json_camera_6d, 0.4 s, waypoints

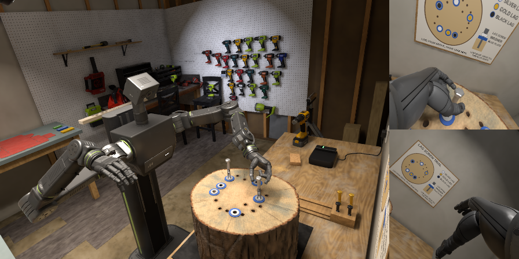R -192 157 671, 60 79 -9, 52 -48 -71, 81, tips 13 -10 103, 18 89 104, 3 90 105, -11 90 102, -24 88 86. L 236 184 856, -30 81 -51, -91 -8 40, 22, tips 12 -15 104, 13 -62 105, 5 -37 62, -8 -34 55, -18 -33 48. Base. Camera 1566, -12 -92 -38
{"right": {"position": [-0.192, 0.157, 0.671], "rotation": [0.606, -0.375, 0.701, 0.522, -0.477, -0.707], "gripper": 0.081, "thumb": [0.013, -0.010, 0.103], "index": [0.018, 0.089, 0.104], "middle": [0.003, 0.090, 0.105], "ring": [-0.011, 0.090, 0.102], "little": [-0.024, 0.088, 0.086]}, "left": {"position": [0.236, 0.184, 0.856], "rotation": [-0.283, -0.585, -0.760, -0.912, -0.081, 0.402], "gripper": 0.022, "thumb": [0.012, -0.015, 0.104], "index": [0.013, -0.062, 0.105], "middle": [0.005, -0.037, 0.062], "ring": [-0.008, -0.034, 0.055], "little": [-0.018, -0.033, 0.048]}, "base": [0.000, 0.000, 0.000]}

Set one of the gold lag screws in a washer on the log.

{"right": {"position": [-0.192, 0.157, 0.671], "rotation": [0.610, -0.375, 0.698, 0.524, -0.469, -0.711], "gripper": 0.081, "thumb": [0.013, -0.010, 0.103], "index": [0.018, 0.089, 0.104], "middle": [0.003, 0.090, 0.105], "ring": [-0.011, 0.090, 0.102], "little": [-0.024, 0.088, 0.086]}, "left": {"position": [0.234, 0.169, 0.852], "rotation": [-0.283, -0.584, -0.761, -0.912, -0.081, 0.402], "gripper": 0.021, "thumb": [0.013, -0.015, 0.104], "index": [0.013, -0.062, 0.105], "middle": [0.005, -0.036, 0.062], "ring": [-0.008, -0.034, 0.055], "little": [-0.018, -0.033, 0.050]}, "base": [0.000, 0.000, 0.001]}
